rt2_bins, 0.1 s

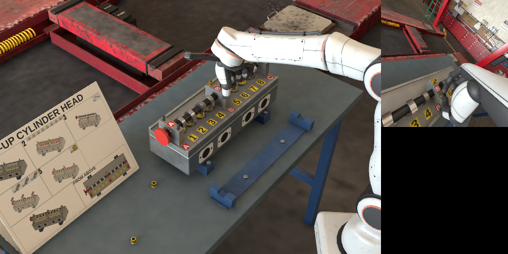R 453 -414 188, -1 -1 -100, -12 -99 1, 0, tips 20 50 155, 29 78 157, 9 63 98, -14 59 87, -31 57 79. Base. Camera 478 805 1178, 5 -73 -68, -100 -7 0

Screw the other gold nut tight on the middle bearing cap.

0 128 128 128 128 128 128 255 129 128 128 128 128 128 128 128 128 128 128 128 128 128 128 128 128 128
